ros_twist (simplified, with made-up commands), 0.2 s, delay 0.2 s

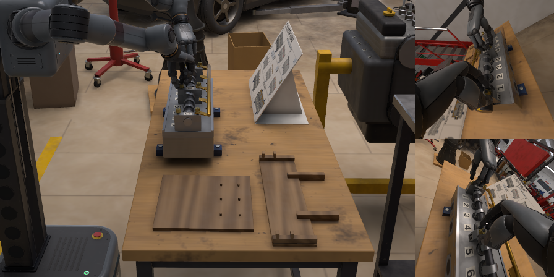R 518 -62 188, 4 6 -100, 53 84 7, 20, tips 17 29 123, 25 65 124, 6 65 124, -13 40 66. L 519 149 188, 2 -6 -100, -40 92 -6, 20, tips 17 -29 124, 25 -65 124, 6 -65 124, -13 -40 67. Base. Camera 618 -1826 865, 0 89 -45, 100 1 0

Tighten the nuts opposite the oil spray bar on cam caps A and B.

right_twist: {linear: {x: 0.004, y: -0.005, z: -0.003}, angular: {x: -0.03, y: 0.00, z: 0.87}}
right_gripper: {position: 0.020}
right_thumb: {thumb_x: 0.000, thumb_y: 0.000, thumb_z: 0.000}
right_index: {index_x: 0.000, index_y: 0.000, index_z: 0.000}
right_middle: {middle_x: 0.000, middle_y: 0.000, middle_z: 0.000}
right_ring: {ring_x: 0.000, ring_y: 0.000, ring_z: 0.000}
left_twist: {linear: {x: 0.000, y: 0.000, z: 0.000}, angular: {x: 0.01, y: 0.01, z: 0.87}}
left_gripper: {position: 0.020}
left_thumb: {thumb_x: 0.000, thumb_y: 0.000, thumb_z: 0.000}
left_index: {index_x: 0.000, index_y: 0.000, index_z: 0.000}
left_middle: {middle_x: 0.000, middle_y: 0.000, middle_z: 0.000}
left_ring: {ring_x: 0.000, ring_y: 0.000, ring_z: 0.000}
cmd_vel: {linear: {x: 0.000, y: 0.000}, angular: {z: 0.00}}
